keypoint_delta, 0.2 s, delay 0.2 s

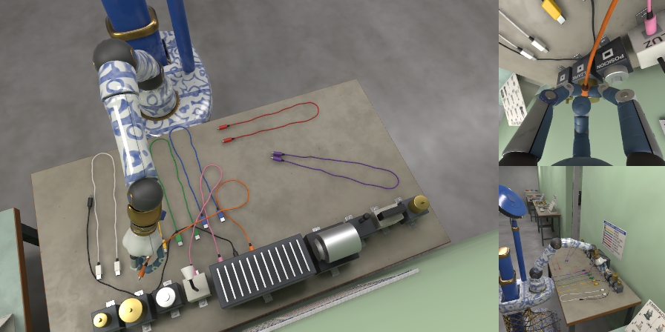R -257 945 120, -19 84 -51, 67 -27 -69, 13, tips 0 -7 146, 10 13 142, 17 -10 95. Base. Camera 1086, 2 92 40, 100 -2 0

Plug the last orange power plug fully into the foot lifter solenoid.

R451509502540497478529505505t500512493i488483489m500500500
